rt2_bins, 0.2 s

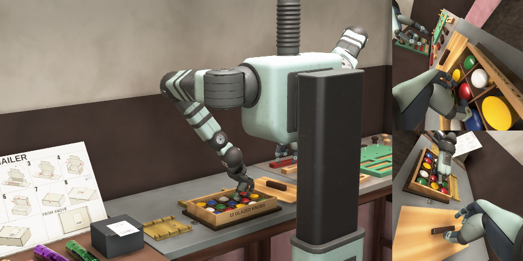R 325 -268 911, -1 0 -100, 62 79 0, 23, tips 13 14 105, 13 64 105, 6 37 62, -8 34 56. L 316 -54 815, 19 7 -98, -26 97 2, 22, tips 14 -15 91, 14 -62 92, 5 -38 53, -8 -36 47. Base. Camera -992 1035 1451, 80 -55 -22, -57 -82 -3

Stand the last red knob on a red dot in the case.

0 128 128 128 128 128 128 181 128 128 128 128 128 128 128 128 128 128 128 128 128 128 128 128 128 128 173 128 129 128 128 126 128 128 128 130 128 129 130 128 128 128
